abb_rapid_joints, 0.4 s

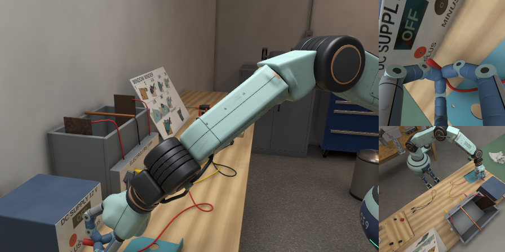R joints -24 53 63 129 -32 73, 725 234 51, 62 -13 -77, -76 17 -63, 2, tips 0 -8 130, 9 3 134, -9 3 134. Torso joints 262. Camera 516 731 470, 5 -95 -31, -100 -6 1
MoveAbsJ [-24.2,53.1,62.7,129.3,-32.4,73.5], vmax, fine, tool0;
g_MoveTo 2.1;
Set_thumb [0.0,-8.0,130.3];
Set_index [8.9,2.5,133.8];
Set_middle [-9.5,2.7,133.7];
Set_torso [262.5];

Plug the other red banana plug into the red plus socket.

MoveAbsJ [-24.1,54.0,60.7,129.3,-33.6,74.2], vmax, fine, tool0;
g_MoveTo 0.0;
Set_thumb [0.0,-6.4,129.6];
Set_index [0.9,0.5,128.7];
Set_middle [-1.5,0.7,128.6];
